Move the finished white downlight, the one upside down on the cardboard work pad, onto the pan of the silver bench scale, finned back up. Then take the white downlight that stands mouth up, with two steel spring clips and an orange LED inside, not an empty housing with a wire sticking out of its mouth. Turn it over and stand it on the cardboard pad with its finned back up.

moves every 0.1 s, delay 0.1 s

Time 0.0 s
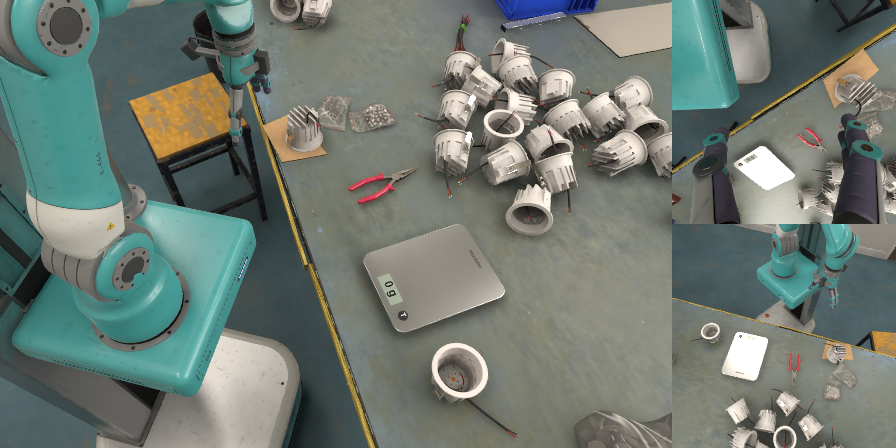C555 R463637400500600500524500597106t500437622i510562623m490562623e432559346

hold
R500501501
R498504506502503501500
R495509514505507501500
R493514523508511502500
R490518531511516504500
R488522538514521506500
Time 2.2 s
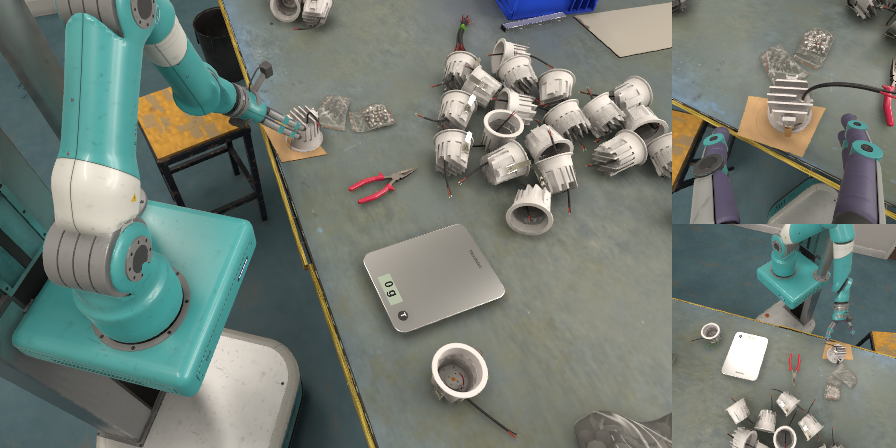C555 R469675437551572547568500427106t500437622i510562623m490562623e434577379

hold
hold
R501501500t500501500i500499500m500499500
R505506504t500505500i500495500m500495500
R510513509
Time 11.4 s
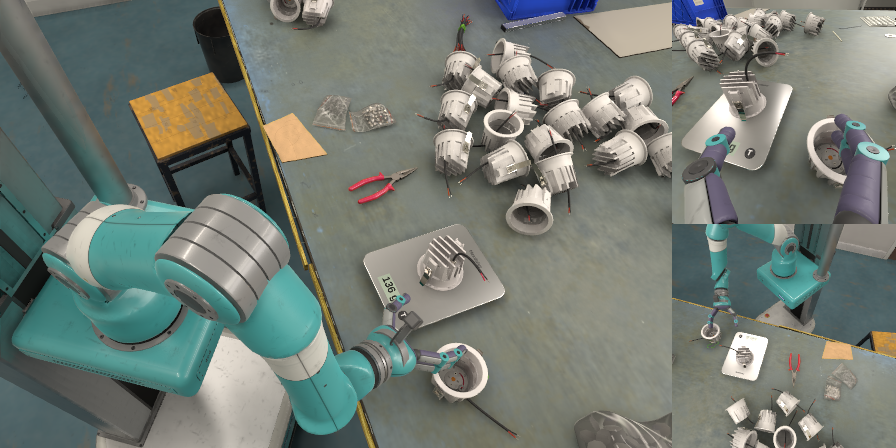C555 R533673318572541556561500421098t500443622i510556623m490555624e474587297

R495507465508501490500
R496507471507502492500
R496507476505501493500
R497506482504501494500
R498505487503501496500
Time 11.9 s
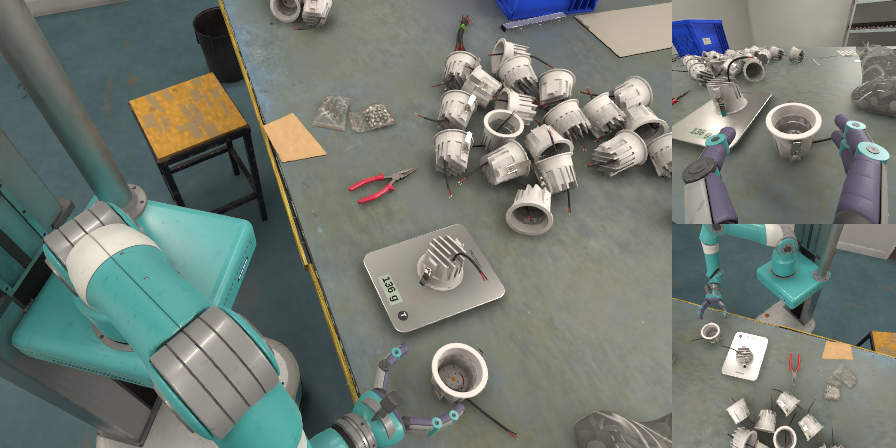C555 R530676300579519558559500420098t500443622i510556623m490555624e472602281

R499503494
hold
R500500500
hold
R501502501t500501501i500499501
R505510504t500507502i500495501m500496501
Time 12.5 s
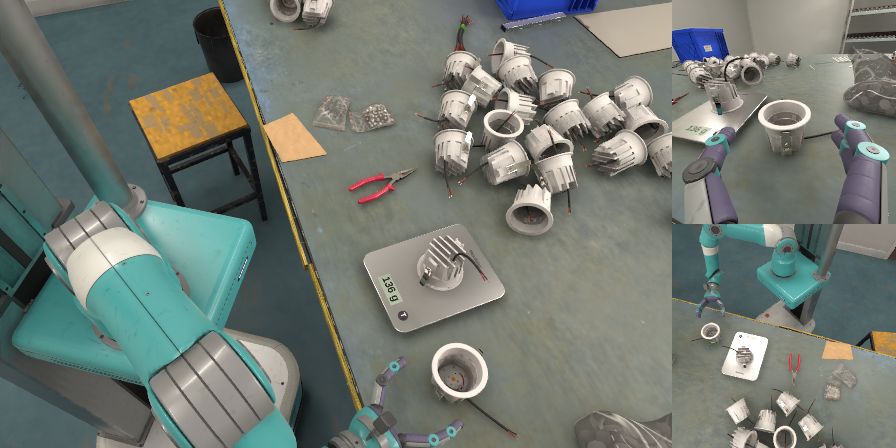C555 R530677296580515558559500419098t500443622i510556623m490555624e471606278

R511519507t500501500i500499500m500501500
R517525512t500508501i500494501m500494501
R521526515t500515502i500488502m500488502
R522521516t500519501i500485502m500485502
R521514515t500493499i500504499m500504499
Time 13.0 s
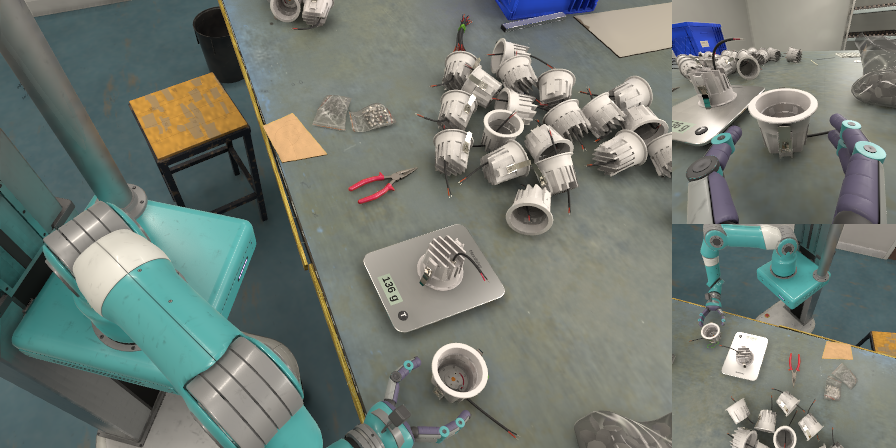C555 R537687301580515558559500419083t500452624i510550624m490550625e477616281

R517508512t500486498m500509498
R512504509
R506502505
hold
hold
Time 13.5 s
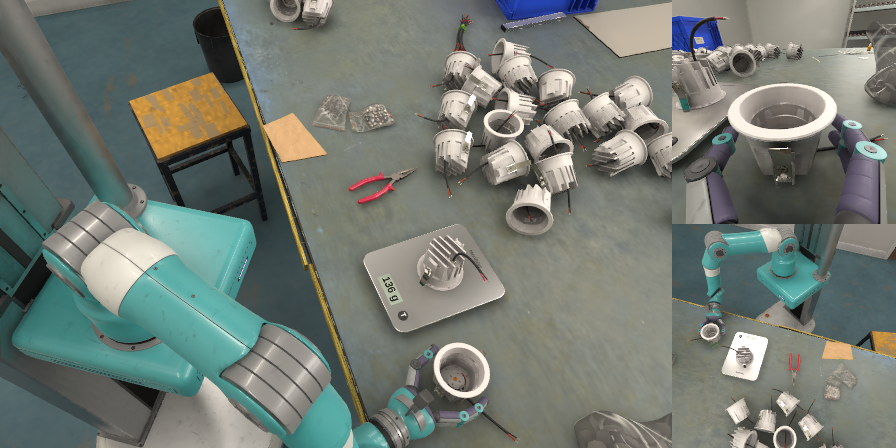C555 R545692307580515558559500419093t500446623i510553624m490553624e483621286

hold
Rt500507500i500496500m500496500
Rt500513500i500489500m500489500
Ri500489500m500489500
Ri500489500m500489500
Rt500504500i500489500m500489500
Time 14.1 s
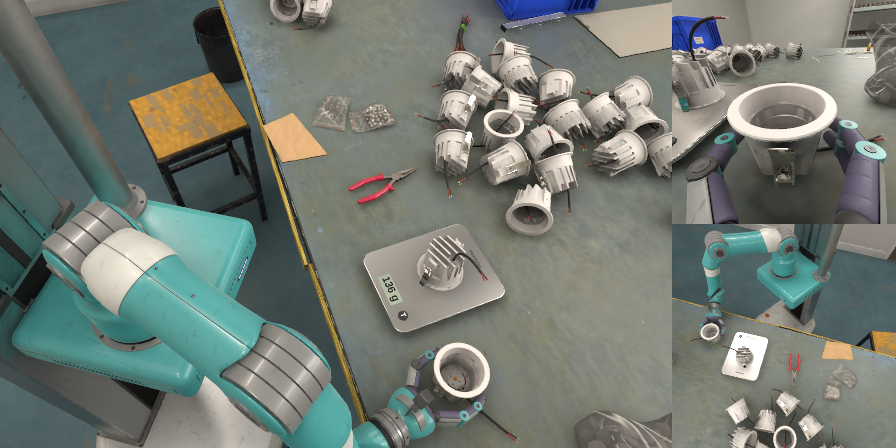C555 R545692307580515558559500419075t500456623i510545624m490545624e483621286

Rt500503500i500489500m500489500
Rt500501500i500501500m500489500
Rt500503500i500496499m500497499
Rt500519498i500487498m500489498
Rt500532494i500476496m500480496
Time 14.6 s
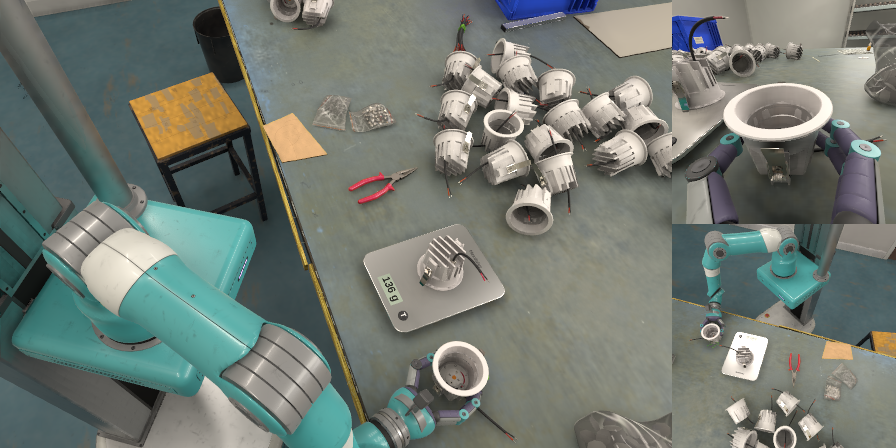C555 R545692307580515558559500419065t500457623i510538623m490534624e483621286

Rt500534493i500475495m500477495
Rt500537490i500470493m500472493
R500497500500500499500
R499488502499500498500t500536491
R498477504497499497500
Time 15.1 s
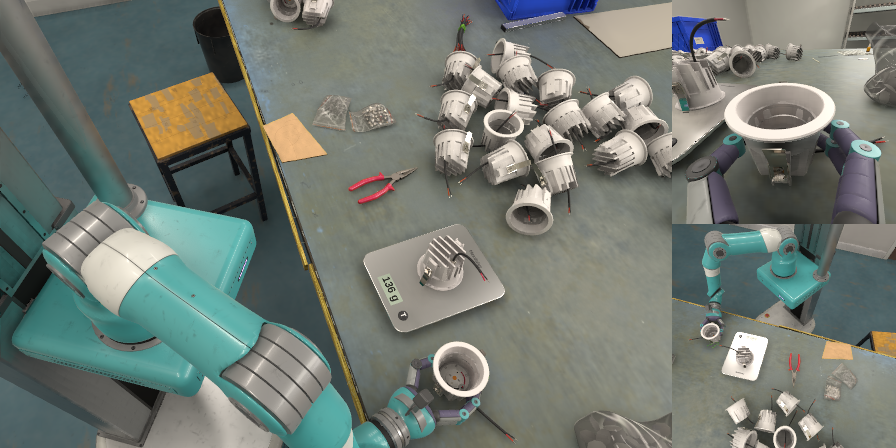C555 R545691307580514558559500419061t500460622i510537623m490534623e483620286

R496467507493499494500
R494462511490498491500
R492460514488498489500
R492460516487498488500
R492463519486497487500
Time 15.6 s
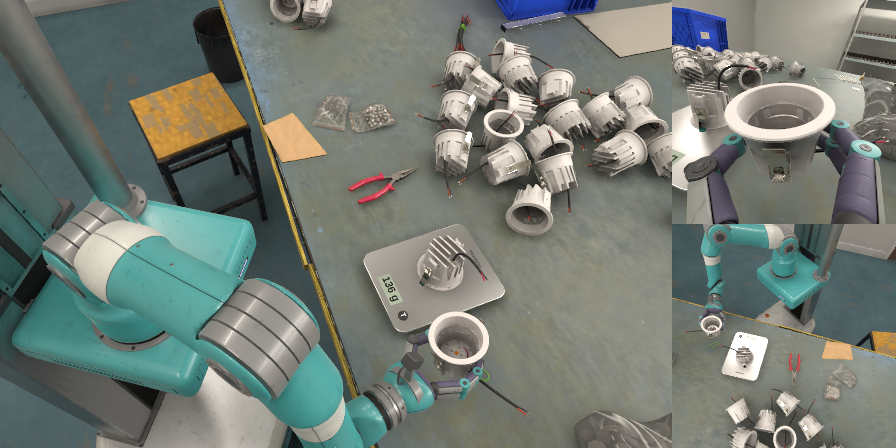C555 R542672312581513558559477422061t500460622i510537623m490534623e480604290

R493469523486497487500
R494475526486498487500
R494479529486498487500
R494483533486498487500
R494486535487498487500
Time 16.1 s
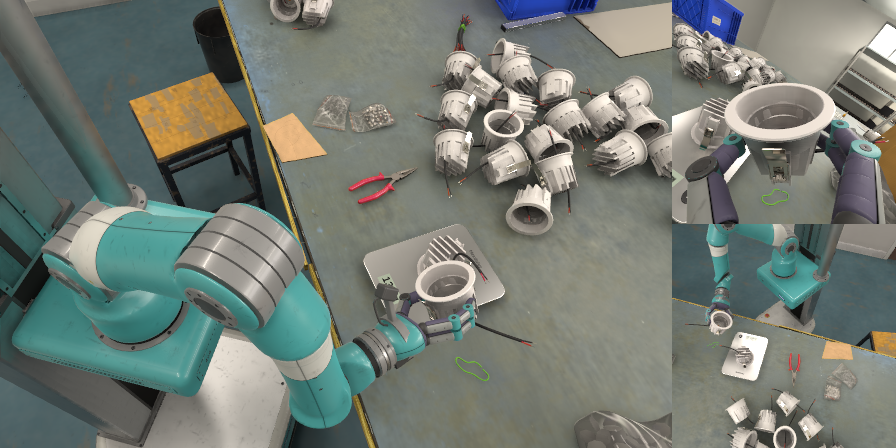C555 R538657326581509558552444436061t500460622i510537623m490534623e477589300

R495489537487498488500
R495492539486499488500
R495494541486499487500
R495495542486499487500
R496495542486499487500
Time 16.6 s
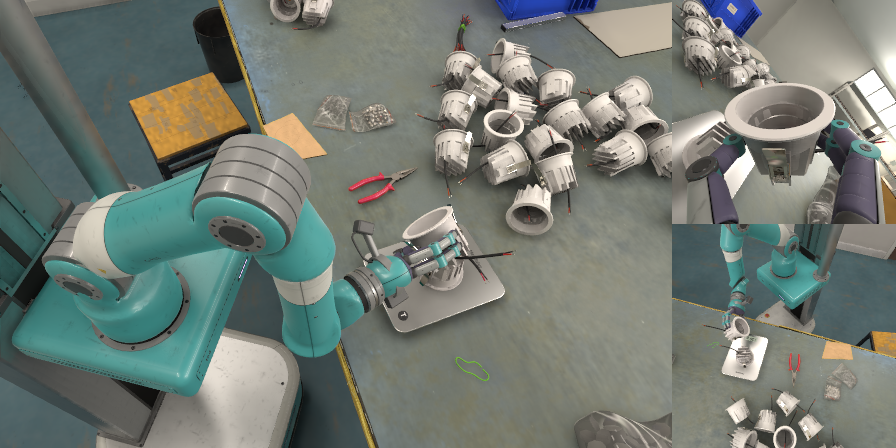C555 R536652347582506557537419455061t500460622i510537623m490534623e479584315

R495496542486499487500
R493497542486499488500
R492497541486500488500
R490498539486500488500
R488499539485500487500
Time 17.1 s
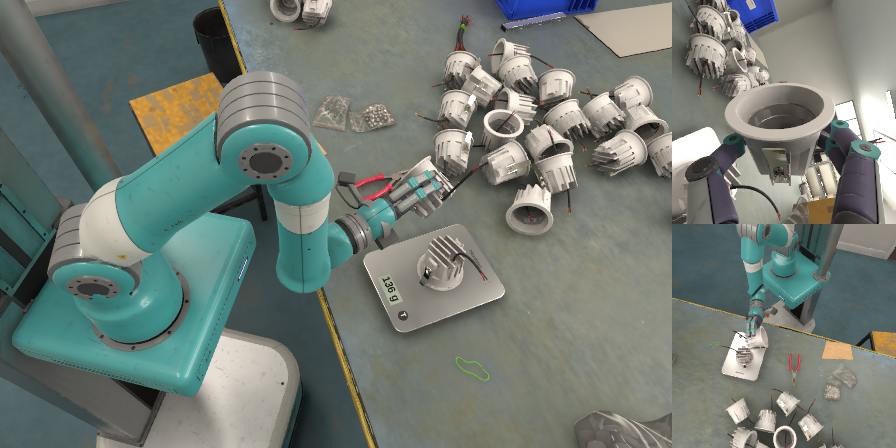C555 R533650370582502557517403480061t500460622i510537623m490534623e480583335

R485500538486500487500
R483500537486500488500
R481500535486500488500
R479501534486500488500
R477503533486500488500
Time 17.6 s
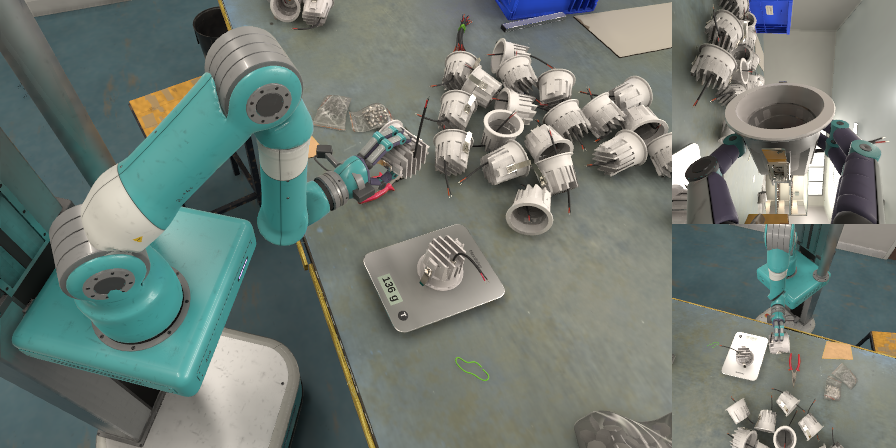C555 R524650391582499557494400507061t500460622i510537623m490534623e476585355

R475503532486500487500
R473503531486501487500
R471504531485501488500
R469504530485501488500
R469505529486501488500
